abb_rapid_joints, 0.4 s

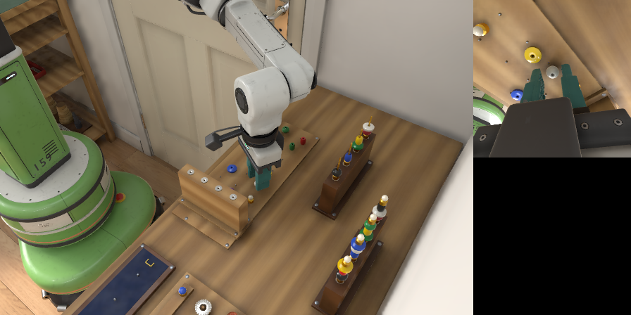R joints -67 57 100 92 -57 -83 -86, 748 79 27, 0 0 -100, 83 -56 0, 26. Torso joints 571. Base. Camera 1015 -381 688, -38 55 -75, 84 54 -3
MoveAbsJ [-67.2,57.3,99.6,92.4,-56.7,-83.3,-86.3], vmax, fine, tool0;
g_MoveTo 26.5;
Set_torso [571.4];
Set_base [0.0,0.0,0.0];

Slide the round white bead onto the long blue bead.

MoveAbsJ [-67.0,57.1,100.8,91.3,-56.6,-81.6,-86.2], vmax, fine, tool0;
